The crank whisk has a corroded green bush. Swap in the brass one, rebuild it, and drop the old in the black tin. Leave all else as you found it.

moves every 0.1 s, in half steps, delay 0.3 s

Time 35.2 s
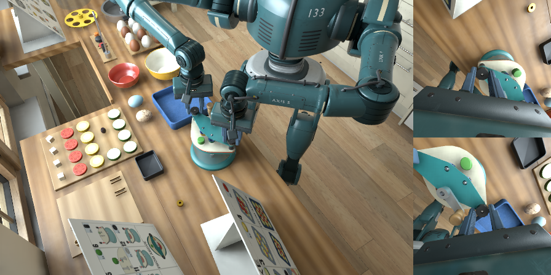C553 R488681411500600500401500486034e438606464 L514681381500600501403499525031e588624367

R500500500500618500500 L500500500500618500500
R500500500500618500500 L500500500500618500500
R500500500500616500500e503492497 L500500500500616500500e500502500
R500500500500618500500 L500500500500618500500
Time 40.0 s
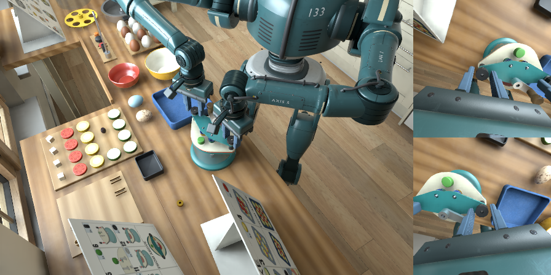C553 R488681411500600500417500556036e438605464 L514681381500600500445500584036e588624367

R500500500500616500500e503490497 L500498500500616500500
R500500500500600500488 L500500500500600500488
R500500500500524500500 L502500499500524500500
R500500500500440500500 L500500500500438500500
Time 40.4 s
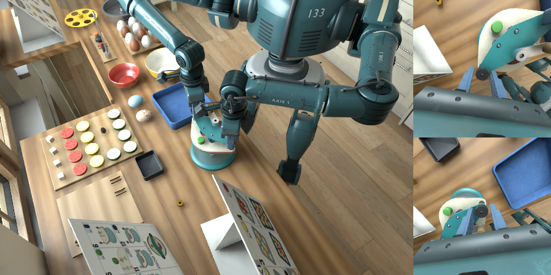C553 R488681411500600500477500597036e438603464 L514681381500600500516500599036e588624367

R501500502500394500500e500502500 L499500498500392500500
R501500502500382500500 L499500498500384500500
R501500502500382500500 L499500498499384498496e498494501
R501500502500384500500 L499500498499384498500
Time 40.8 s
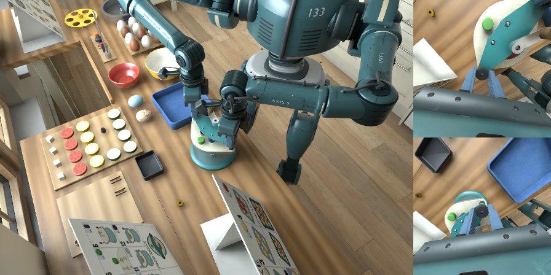C553 R488681411500600499487501599027e438603463 L514681381500600501525499597027e588625367

R501500502500382500500 L499500498497384500500
R501500502500382500500 L499500498498384501500e500496500
R500500503501382502500 L499500498498382501500
R500500503501398502515 L499500498500398500514
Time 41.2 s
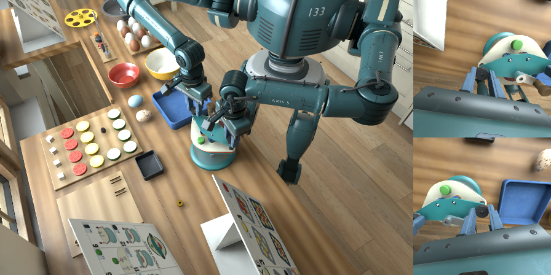C553 R488681411500600499418501557027e438604463 L514681381500600501445500584027e588625367

R501500502500474500509e503498500 L499500498500474500509e500496500
R500500500500560500500 L498500501500562500500
R500500500500606500500 L501498502500608500500
R500500500500616500500e501490502 L501500502500616500500
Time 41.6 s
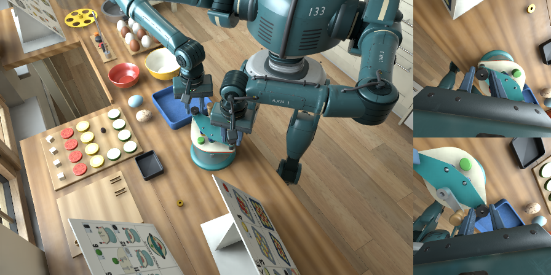C553 R488681411500600500401500487036e437606463 L514681381500600501403500525036e588624367

R500500500500616500500 L500500500500616500500
R500498500500616500500 L500500500501616502500e500496500
R500500500500618500500 L500500500501618502500
R500500500500616500500e503490497 L500500500500616500500
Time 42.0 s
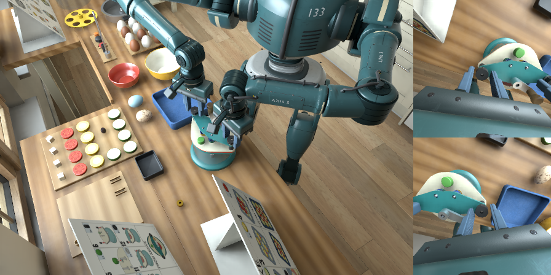C553 R488681411500600500418500557036e438604464 L514681381500600500445500584036e588625367

R500500500500614500500 L500500500500614500500
R499500498500602500487 L500500500500602500487
R500500500502524499500e502496499 L500500500500524500500
R500500500502440499500 L500500500500440500500
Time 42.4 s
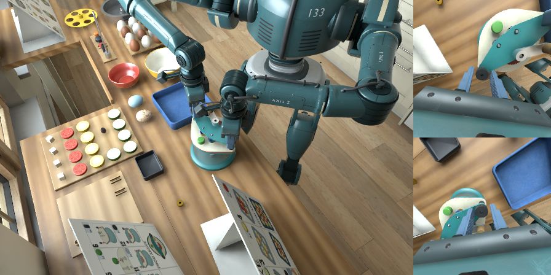C553 R488681411500600500487500599036e438603463 L514681381500600500525500597036e588624367

R501500502500392500500e498504501 L499500498498392501500e500494500
R501500502500382500500 L499500498500382500500
R501500502500382500500 L500500500499382498500
R501500502500384500500e495506504 L500500500499384498500
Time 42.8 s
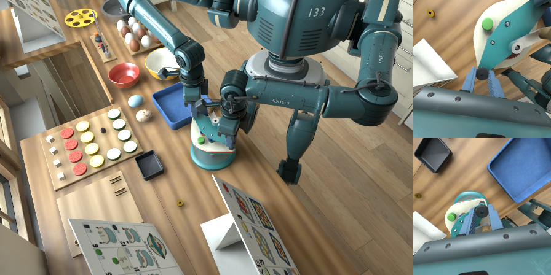C553 R488681411500600500498500600027e439602463 L514681381500600501536500593026e588625367

R501500502500384500500 L500500500500384500500
R501500502500382500500 L500500500500382500500e500494500
R501500502500384500500 L500500500500384500500
R500500503500398500515 L500500500500398500510
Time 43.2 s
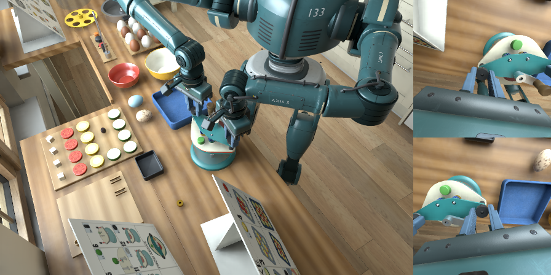C553 R488681411500600500418500557027e438604463 L514681381500600500445500584026e588625367

R500500503502476499509 L500500500500478500500
R500500500502562499500e503494500 L500500500500562500500e500496503
R499500498500608500500 L500500500500606500500
R500498500498616501500 L500498500500616500500
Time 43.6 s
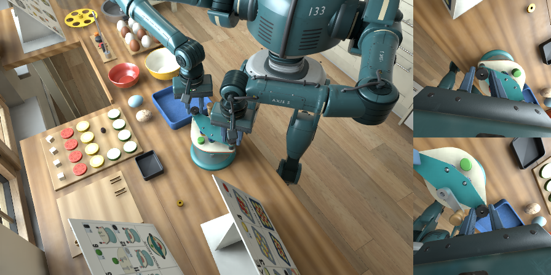C553 R488681411500600500401500487033e437605463 L514681381500600501403500525036e588624367

R500500500500616500500e504492499 L500498500500618500500
R500500500500616500500 L500500500500616500500e500500500
R502500499500616500500 L500500500501616502500
R500500500500616500500 L500500500501616502500
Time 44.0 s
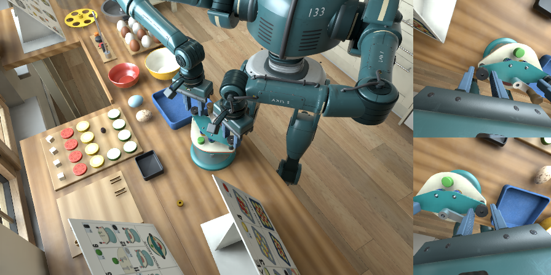C553 R488681411500600500418501557036e438605464 L514680381500600500445500584036e588624367

R500500500500616500500e505494496 L500502500500616500500e500500500
R500500500500610500500 L500500500500608500500
R500500500500570500500 L500500500500570500500
R500500500502526499500 L500500500
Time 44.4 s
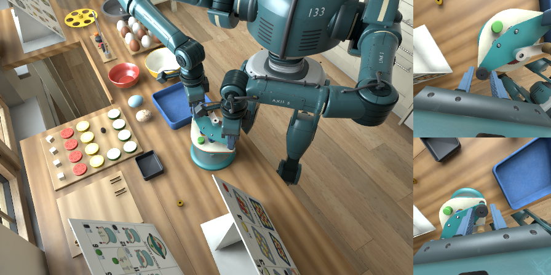C553 R488681411500600500476500597036e438603463 L514681381500600501515499599036e588625367

hold
R500500500500500500500 L500500500500500500500
hold
hold
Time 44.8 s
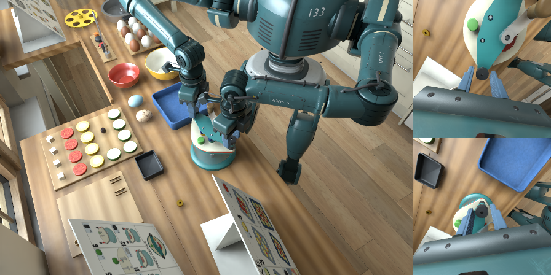C553 R488681411500600500528500596036e439602463 L514681381500600500562500578036e588625367

R500500500500454500487e500498500 L500500500500454500487
R500500500500406500500 L500500500500406500500
R500500500500384500500 L500500500500384500500
R501500502500384500500e498508501 L500500500499384498500e498494501
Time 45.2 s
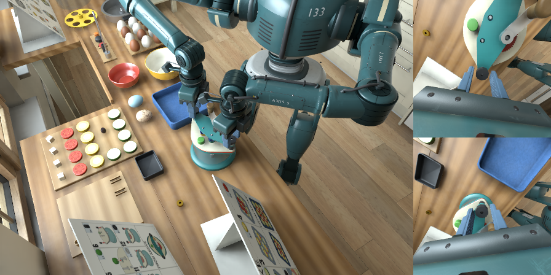C553 R488681411500600500526500597036e439602463 L514681381500600500561500580036e588625367

R500500500500384500500 L500500500499384498500
R500502500500382500500 L500500500500384500500
R500502500500384500500e497506500 L500500500500384500500e500496500
R500502500500384500500 L500500500500382500500
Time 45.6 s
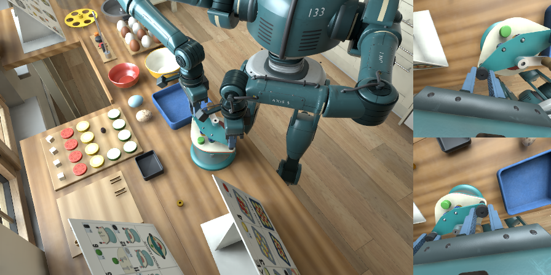C553 R488681411500600500448500585027e438603463 L514681381500600500484500599026e588625367

R500502500500384500500 L498500501500382500500
R500502500500398500515 L498502501500398500515
R500502500500474500510e500498500 L498502501500476500510e498496501
R500500500500560500500 L498502501500562500500
